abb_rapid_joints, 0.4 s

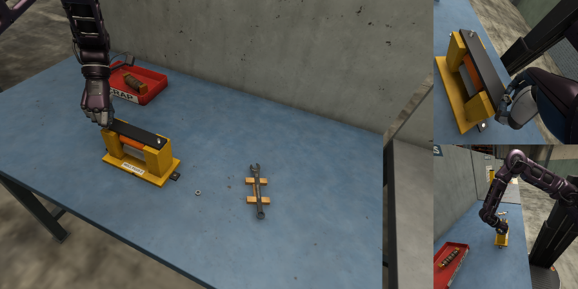R joints -12 117 -53 96 -32 66 10, 157 -481 121, 0 0 -100, -61 79 0, 7, tips 15 25 90, 15 54 91, 5 36 60, -8 34 53, -18 33 47. Torso joints 740. Base. Camera -327 -205 573, 34 -60 -72, -84 -54 5
MoveAbsJ [-12.3,117.2,-53.4,95.5,-31.6,66.2,10.3], vmax, fine, tool0;
g_MoveTo 7.2;
Set_thumb [15.0,25.1,89.8];
Set_index [14.9,53.6,91.3];
Set_middle [5.4,36.1,60.2];
Set_ring [-7.9,33.9,52.9];
Set_little [-18.3,33.2,46.7];
Set_torso [739.9];
Set_base [0.0,0.0,0.0];

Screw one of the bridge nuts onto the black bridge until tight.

MoveAbsJ [-20.3,123.6,-43.3,113.1,-66.9,58.5,-1.6], vmax, fine, tool0;
g_MoveTo 7.7;
Set_thumb [15.0,24.9,90.9];
Set_middle [5.5,36.2,62.1];
Set_ring [-7.9,34.6,54.4];
Set_little [-17.9,33.2,48.9];
Set_base [0.1,0.0,0.0];
